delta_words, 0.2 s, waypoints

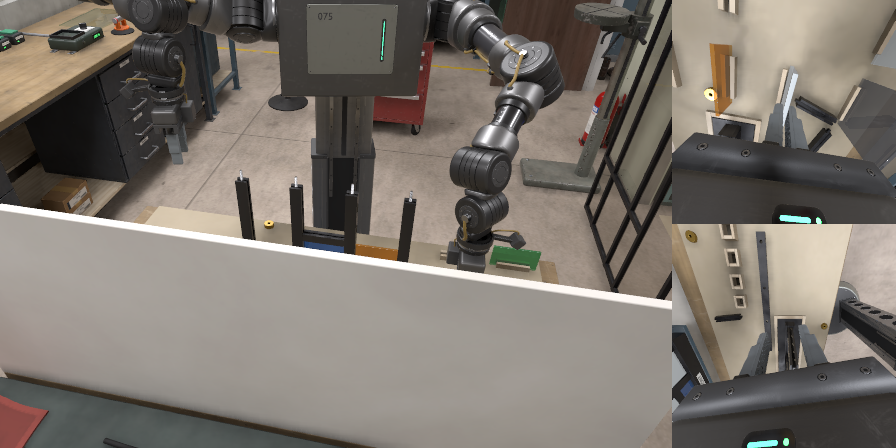R -328 537 930, 0 100 0, -4 0 100, 41. L 275 743 731, 0 100 0, -21 0 -98, 5. Base. Camera 1722, 1 62 79, 100 -1 0

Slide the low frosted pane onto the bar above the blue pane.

R right 0 L left 23 up 53 away 13 close 5 B500500500
